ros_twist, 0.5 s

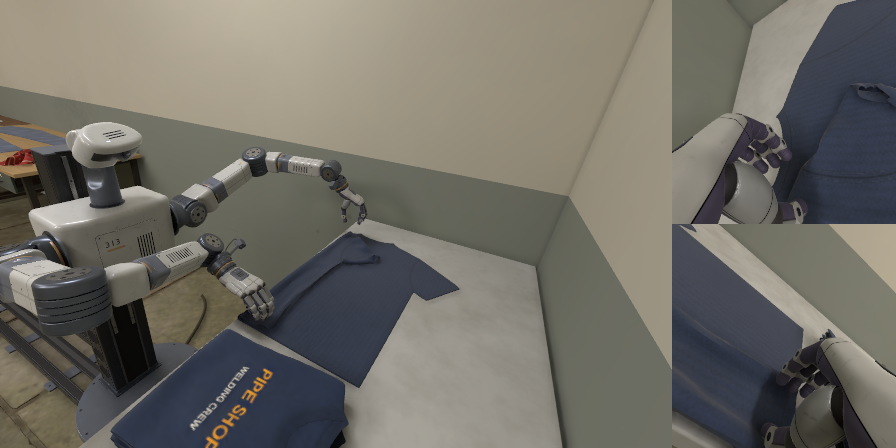R 508 105 28, 35 2 -94, 94 6 35, 42, tips 15 18 124, 21 75 125, 4 75 125, -13 76 122, -27 78 109. L 500 661 104, 0 0 -100, -90 -43 0, 42, tips 15 -18 125, 21 -75 125, 4 -76 125, -13 -76 122, -28 -78 109. Base. Camera 972 -380 615, -42 80 -42, 86 50 8

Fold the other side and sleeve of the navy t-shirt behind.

right_twist: {linear: {x: 0.024, y: 0.004, z: 0.061}, angular: {x: -0.01, y: 0.07, z: 0.03}}
right_gripper: {position: 0.042}
right_thumb: {thumb_x: -0.001, thumb_y: 0.005, thumb_z: 0.001}
right_index: {index_x: 0.000, index_y: 0.000, index_z: 0.000}
right_middle: {middle_x: 0.000, middle_y: 0.000, middle_z: 0.000}
right_ring: {ring_x: 0.000, ring_y: 0.000, ring_z: 0.000}
right_little: {little_x: 0.000, little_y: 0.000, little_z: 0.000}
left_twist: {linear: {x: 0.000, y: 0.000, z: 0.000}, angular: {x: 0.00, y: 0.00, z: 0.00}}
left_gripper: {position: 0.042}
left_thumb: {thumb_x: 0.000, thumb_y: 0.000, thumb_z: 0.000}
left_index: {index_x: 0.000, index_y: 0.000, index_z: 0.000}
left_middle: {middle_x: 0.000, middle_y: 0.000, middle_z: 0.000}
left_ring: {ring_x: 0.000, ring_y: 0.000, ring_z: 0.000}
left_little: {little_x: 0.000, little_y: 0.000, little_z: 0.000}
cmd_vel: {linear: {x: 0.000, y: 0.000}, angular: {z: 0.000}}
